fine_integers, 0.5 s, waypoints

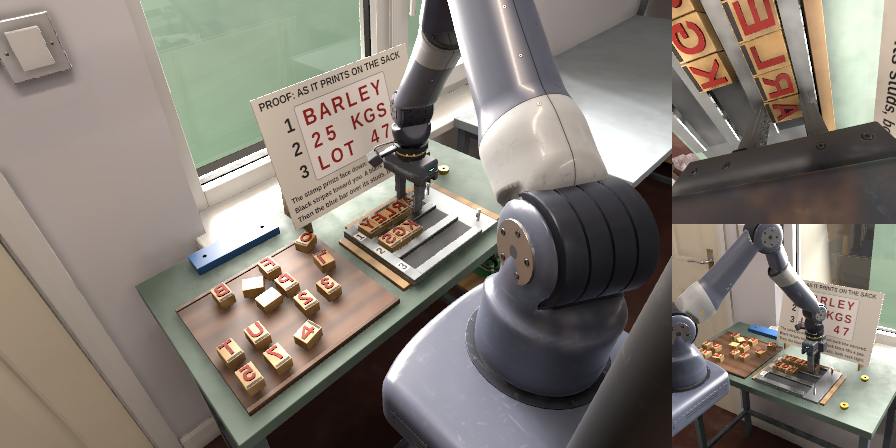R 479 -230 36, 0 -1 -100, 100 1 0, 39. Base. Camera -56 364 621, 63 -46 -63, -64 -77 -8
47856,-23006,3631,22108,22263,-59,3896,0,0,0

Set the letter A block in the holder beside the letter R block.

47862,-22993,3636,22203,22166,-2,5396,0,-10,0
